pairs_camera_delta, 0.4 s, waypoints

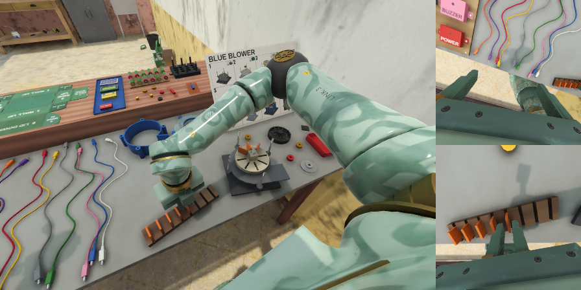R -93 167 487, 0 68 73, 81 -43 40, 16. L -488 114 210, 0 68 73, 86 -38 35, 110. Base. Head -31 47. Camera 524, 0 -68 -73

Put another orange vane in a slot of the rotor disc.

R: position x=-1 y=+14 z=+15 rotation rx=+0.0 ry=-0.1 rz=+0.0 | L: position x=+0 y=+0 z=+0 | base forward=+0 left=+0 turn_left=+0.0 | head pan=+0.1 tilt=+0.0
